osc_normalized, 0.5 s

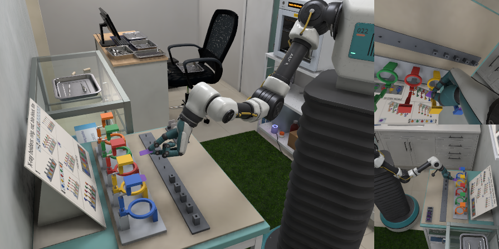R 591 -423 166, 66 -69 -30, -2 38 -92, 0, tips 16 42 124, 17 54 126, 7 45 63, -10 43 56, -22 41 51. Base. Camera 1158 151 686, -69 -54 -48, -61 79 -1

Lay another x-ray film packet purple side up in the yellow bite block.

[0.184, 0.086, 0.054, -0.234, -0.060, 0.170, 1.00, 0.000, 0.000, 0.000, 0.000, 0.000, 0.000, 0.000, 0.000, 0.000, 0.000, 0.000, 0.000, 0.000, 0.000, 0.000, 0.000, 0.000, 0.000]
